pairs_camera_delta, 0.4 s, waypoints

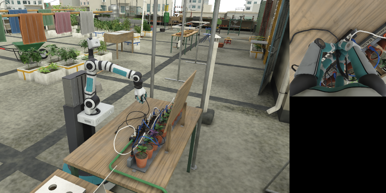R -24 51 1905, 16 85 50, 86 13 -50, 9, tips 0 -14 142, 8 -10 144, 13 -1 140, 7 8 137, -5 8 140. Base. Camera 983, 3 -92 -40

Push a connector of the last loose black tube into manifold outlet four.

position x=+6 y=+87 z=-45 rotation rx=-3.0 ry=-5.4 rz=+1.8 grip=+21 thumb thumb_x=+0 thumb_y=+29 thumb_z=-24 index index_x=-41 index_y=+20 index_z=-50 middle middle_x=-30 middle_y=-23 middle_z=-39 ring ring_x=+9 ring_y=-29 ring_z=-31 little little_x=+37 little_y=-4 little_z=-40 | base forward=+0 left=+0 turn_left=+0.0
